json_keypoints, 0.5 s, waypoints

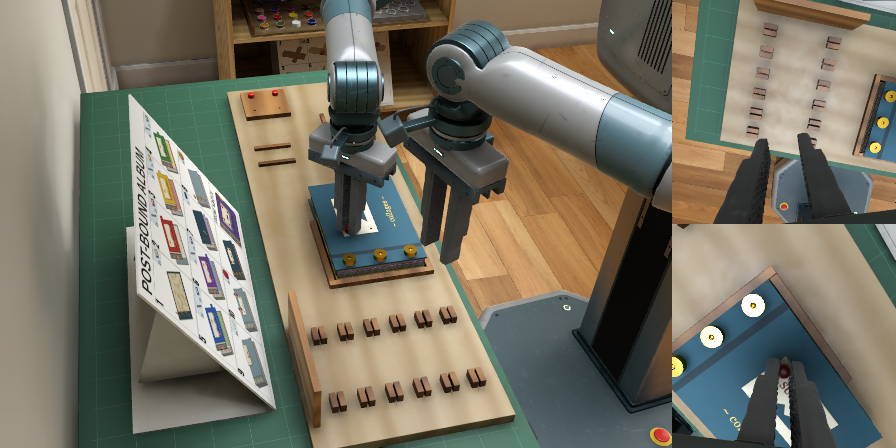R 610 17 66, -1 0 -100, 64 -76 0, 11. L 585 273 245, 0 0 -100, 25 -97 0, 29. Base. Camera 959 926 924, -25 -71 -66, -95 31 3
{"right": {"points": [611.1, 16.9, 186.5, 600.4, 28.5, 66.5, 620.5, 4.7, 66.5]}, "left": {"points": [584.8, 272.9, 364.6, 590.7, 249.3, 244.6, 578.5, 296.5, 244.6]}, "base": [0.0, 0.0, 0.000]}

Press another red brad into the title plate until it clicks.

{"right": {"points": [610.4, 16.5, 187.7, 603.7, 24.2, 67.7, 616.7, 8.9, 67.7]}, "left": {"points": [584.4, 273.0, 365.0, 590.4, 249.4, 245.0, 578.2, 296.7, 245.1]}, "base": [0.0, 0.1, 0.000]}
